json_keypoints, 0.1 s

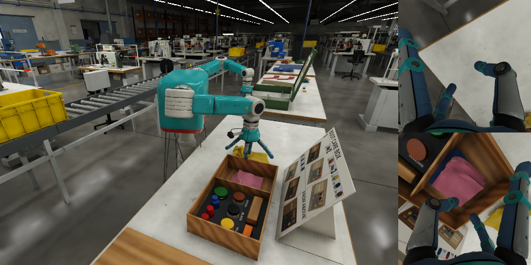R 341 -446 157, 1 0 -100, 33 94 0, 30, tips 0 -22 123, 93 0 112, 0 22 123, -96 0 108. L 402 333 150, 1 1 -100, 100 0 1, 48, tips 0 31 123, 94 0 111, 0 -31 123, -97 0 108. Base. Camera 220 -1206 616, -10 90 -43, 99 11 -1
{"right": {"points": [340.1, -445.9, 276.6, 332.6, -469.7, 156.6, 349.4, -422.5, 156.7], "thumb": [0.0, -21.6, 122.9], "index": [92.6, 0.0, 111.7], "middle": [0.0, 22.0, 122.9], "ring": [-96.0, 0.0, 108.4]}, "left": {"points": [401.5, 331.9, 270.0, 436.4, 333.1, 150.3, 368.6, 332.9, 149.7], "thumb": [0.0, 30.5, 122.9], "index": [93.8, 0.0, 110.7], "middle": [0.0, -30.7, 123.0], "ring": [-96.6, 0.0, 108.3]}, "base": [0.0, 0.0, 0.000]}

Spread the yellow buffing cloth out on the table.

{"right": {"points": [340.7, -446.0, 276.2, 333.2, -469.8, 156.2, 350.0, -422.5, 156.2], "thumb": [0.0, -21.7, 122.9], "index": [95.8, 0.0, 108.1], "middle": [0.0, 22.1, 122.9], "ring": [-96.1, 0.0, 108.3]}, "left": {"points": [402.2, 332.0, 269.8, 437.2, 333.1, 150.1, 369.1, 332.9, 149.5], "thumb": [0.0, 30.0, 122.9], "index": [96.7, 0.0, 108.0], "middle": [0.0, -31.2, 122.9], "ring": [-96.2, 0.0, 107.9]}, "base": [0.0, 0.2, -0.003]}
